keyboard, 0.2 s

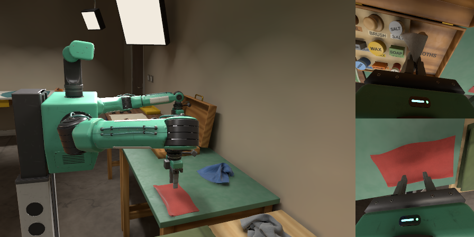R -1 571 1103, 0 100 0, 32 0 -95, 44. L 14 487 1799, -1 100 0, 36 0 -93, 7. Base. Camera 648, 1 24 97, 100 -3 0

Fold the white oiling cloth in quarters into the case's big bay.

L> s1 x1
